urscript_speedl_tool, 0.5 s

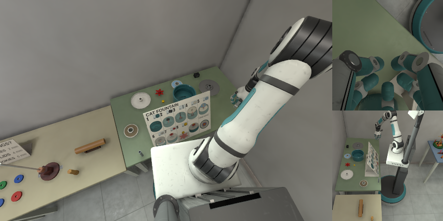R 462 724 468, 0 100 0, -98 0 -17, 26, tips 0 -21 146, 20 -6 146, 12 17 147, -12 17 147, -20 -6 147. Base. Head -10 60. Camera 957, 0 87 50, 100 0 0

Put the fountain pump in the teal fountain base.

speedl(in_tool([-0.001, 0.001, 0.000, 0.00, 0.00, 0.00]), a=5)
rq_move(212)
set_thumb([0.000, 0.000, 0.000])
set_index([0.000, 0.000, 0.000])
set_middle([0.000, 0.000, 0.000])
set_ring([0.000, 0.000, 0.000])
set_little([0.000, 0.000, 0.000])
set_base([0.143, -0.183, 0.232])
set_head([0.00, 0.00])
